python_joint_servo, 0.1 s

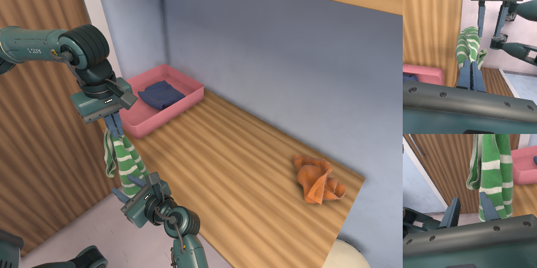R joints 61 48 -72 113 -46 41 -67, 379 5 965, -14 96 -25, 99 14 0, 39. L joints 119 22 -91 90 -63 100 -24, 427 57 1099, 0 1 -100, -100 7 0, 3. Torso joints 331. Base. Camera 303 -340 1475, 50 47 -72, 70 -72 2
right.servo_j([1.063, 0.842, -1.250, 1.972, -0.798, 0.716, -1.170])
right.gripper.move(0.039)
left.servo_j([2.069, 0.381, -1.581, 1.564, -1.108, 1.749, -0.423])
left.gripper.move(0.003)
torso.move(0.331)
base.move(0.000, 0.000, 0.000)

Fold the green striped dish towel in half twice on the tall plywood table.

right.servo_j([1.067, 0.845, -1.263, 1.997, -0.820, 0.677, -1.144])
left.servo_j([2.069, 0.381, -1.581, 1.563, -1.108, 1.749, -0.422])
left.gripper.move(0.000)
